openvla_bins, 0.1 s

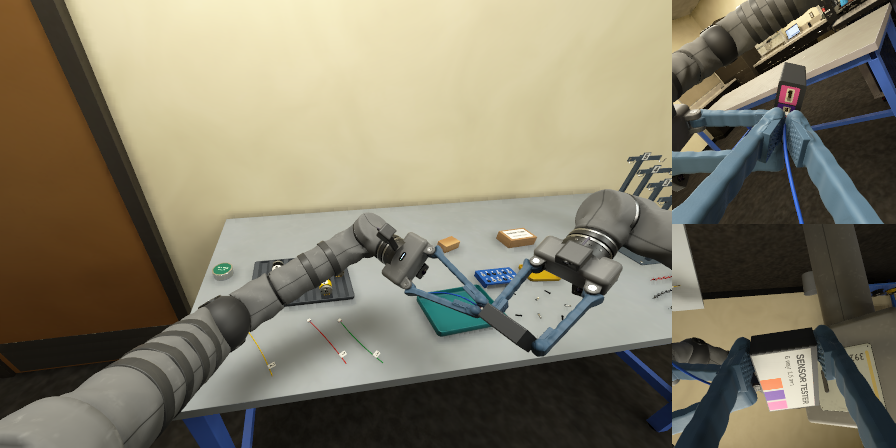R 278 159 416, -73 68 -13, 52 41 -75, 53. L 220 128 424, 60 41 -69, -57 82 -1, 0. Camera 599, 0 -85 -53

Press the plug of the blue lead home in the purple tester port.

128 128 128 128 128 128 88 128 128 128 128 128 128 0
